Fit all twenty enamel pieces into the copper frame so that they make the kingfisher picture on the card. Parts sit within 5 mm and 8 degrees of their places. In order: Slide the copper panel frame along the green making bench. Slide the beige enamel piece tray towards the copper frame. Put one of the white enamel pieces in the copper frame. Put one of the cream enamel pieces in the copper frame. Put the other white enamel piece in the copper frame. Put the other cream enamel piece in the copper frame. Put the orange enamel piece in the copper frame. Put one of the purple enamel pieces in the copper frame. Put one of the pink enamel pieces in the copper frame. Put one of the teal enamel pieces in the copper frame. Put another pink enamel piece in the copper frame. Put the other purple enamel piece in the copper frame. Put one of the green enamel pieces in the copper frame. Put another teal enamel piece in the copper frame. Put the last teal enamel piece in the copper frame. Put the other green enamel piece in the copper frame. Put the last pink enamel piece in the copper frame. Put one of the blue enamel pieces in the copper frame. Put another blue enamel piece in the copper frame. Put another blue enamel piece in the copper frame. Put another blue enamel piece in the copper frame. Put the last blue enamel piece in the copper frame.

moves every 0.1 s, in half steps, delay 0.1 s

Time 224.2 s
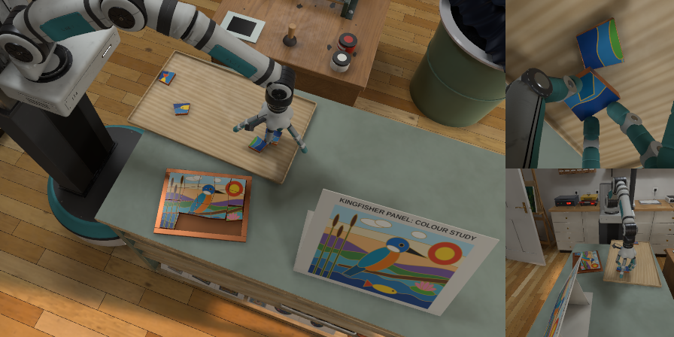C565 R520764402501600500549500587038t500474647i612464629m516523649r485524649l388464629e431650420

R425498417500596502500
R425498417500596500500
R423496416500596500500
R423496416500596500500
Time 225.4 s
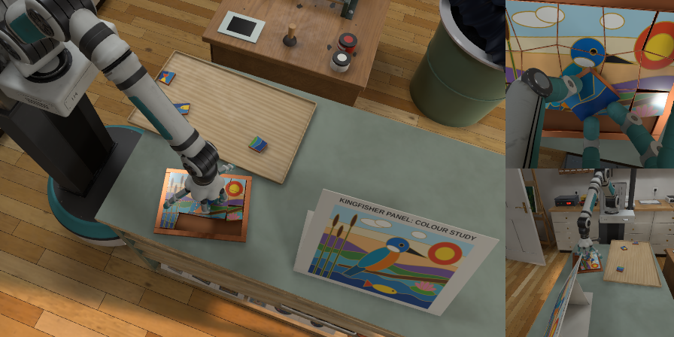C565 R470764347500600500541500409038t500474647i612464629m516523649r485524649l388464629e407637395

R441508435500574502500
R458510453500554500500
R473508473498534500500
R486504489498516501500
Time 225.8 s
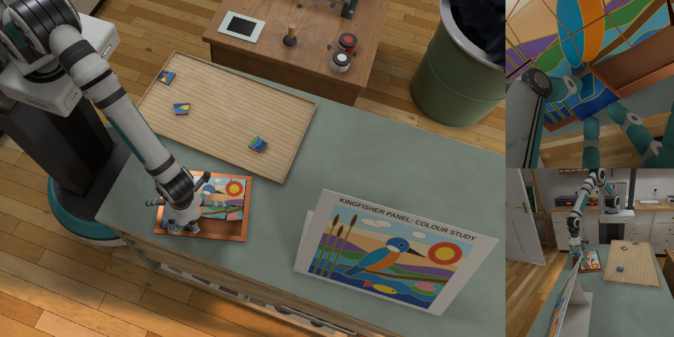C565 R459766334500600501492501400038t500474647i612464629m516523649r485524649l388464629e404638390

hold
R500498502500500500500
R500498502
hold
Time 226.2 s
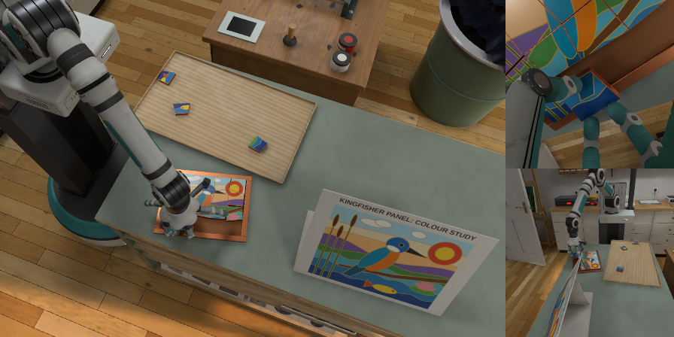C565 R458767333500600500487500401038t500474647i612464629m516523649r485524649l388464629e404639389

R499500504496500501500
R501504506492500500500
R501508504
R497510503
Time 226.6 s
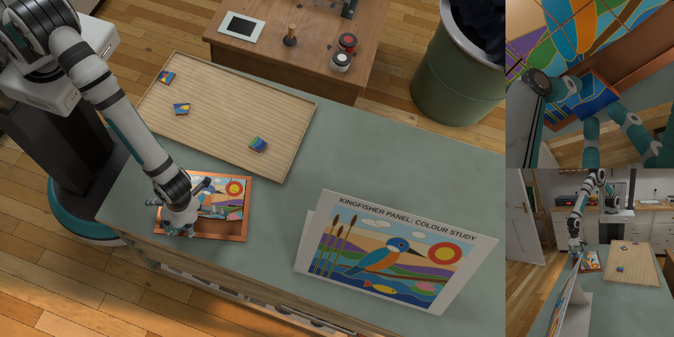C565 R459768334500600497487497401038t500474647i612464629m516523649r485524649l388464629e404638390

R492508506
R489504510
R492502508
hold
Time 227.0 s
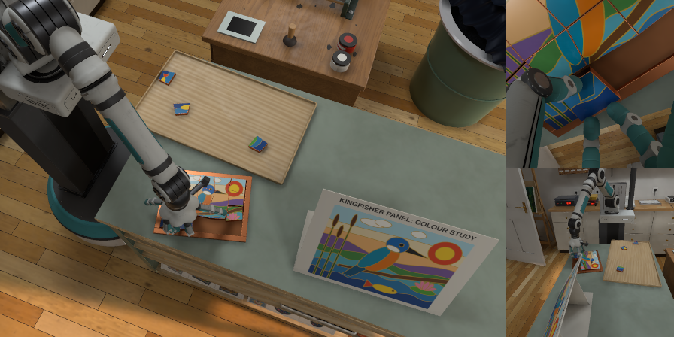C565 R458770335500600496487496401038t500474647i612464629m516523649r485524649l388464629e404638391

R498504501
R498506500
R499504498
R497500497
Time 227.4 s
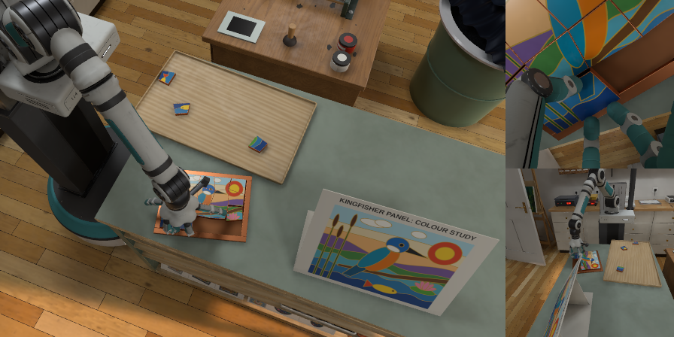C565 R458771335500600497487497401038t500474647i612464629m516523649r485524649l388464629e405639390

hold
R498498500
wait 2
Rt500492498m502503500r494502499
Rt500493498m503505500r492501499
Rt500493497m504506500r491500499
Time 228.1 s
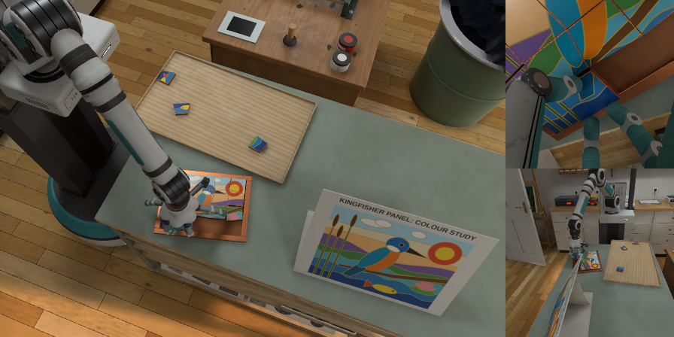C565 R458771335500600497487497401040t500472646i612464629m516523649r483524648l388464629e405639390

Rt500488500m503503500r497501499
Rt500490502m501500499r502501499
Rt500493502m500499498r504501499
Rt500498501r504500500
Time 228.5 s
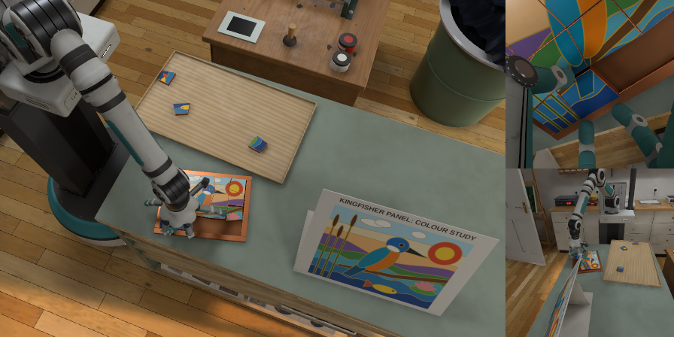C565 R457771335500600497487497401054t500459646i612464629m519526648r479525647l388464629e405639390

hold
Rt500501500
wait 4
R500500502
hold
hold
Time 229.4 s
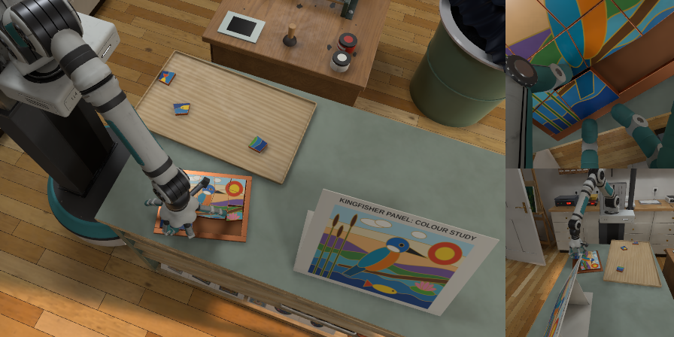C565 R458771335500600497487497401052t500460646i612464629m519526647r482524647l388464629e405639390

Rt500499501
hold
R498496501
R498490501
R499480504
R496470518500502500500
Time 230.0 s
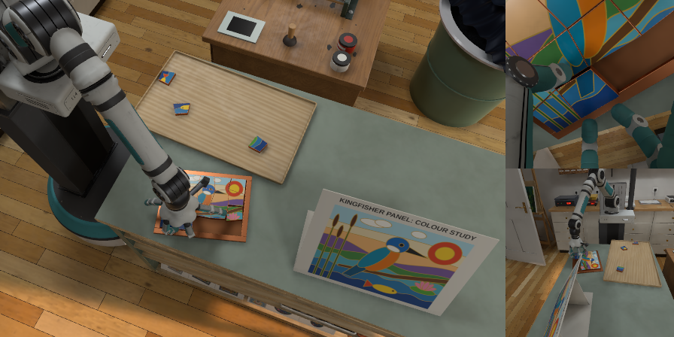C565 R458769335500600497487497401053t500459647i612464629m519526647r482524647l388464629e404638391

R492466535
R485472562500504500500
R481482590500506500500
R477490606500506500500
